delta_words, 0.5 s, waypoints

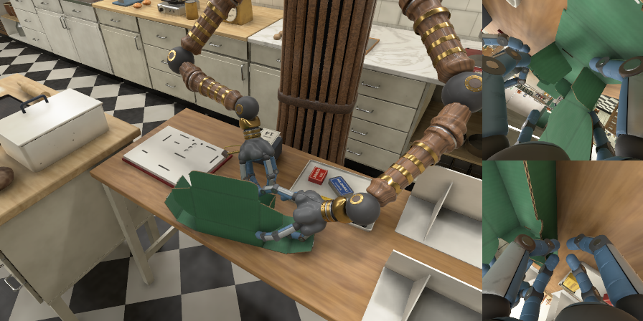R 50 807 798, 17 81 -56, 84 17 51, 24, tips 0 -20 177, 23 0 179, 0 23 179, -23 0 179. L 77 784 664, -74 54 41, 45 84 -29, 138, tips 0 74 179, 84 0 179, 0 -84 179, -87 0 178. Base. Camera 863, -2 65 76, 100 3 0

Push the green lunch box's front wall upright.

R left 7 up 1 near 22 tipaway 0 open 6t500493503i500500500m500501499r499500500 L left 1 down 4 away 2 tipaway 1 open 12t500512500i500500500m500500500r503500500 B500500500
